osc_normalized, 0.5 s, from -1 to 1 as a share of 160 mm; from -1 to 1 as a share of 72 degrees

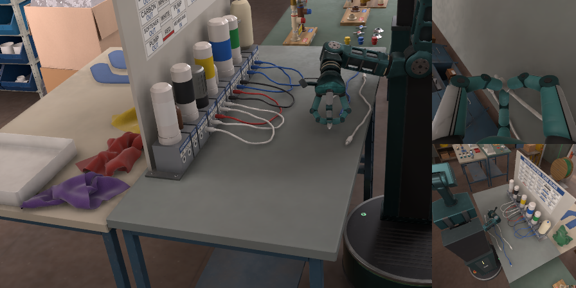R 304 -270 39, 57 6 -82, -82 -8 -57, 12, tips 0 -12 135, 13 8 136, -13 8 136. Base. Camera 1756 -60 850, -80 -32 -50, -31 94 -12

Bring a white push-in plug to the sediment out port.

[-0.002, 0.000, 0.357, 0.000, 0.000, 0.000, 1.00, 0.000, 0.014, -0.010, -0.025, -0.009, -0.019, 0.025, -0.009, -0.019, 0.000, 0.000, 0.000]
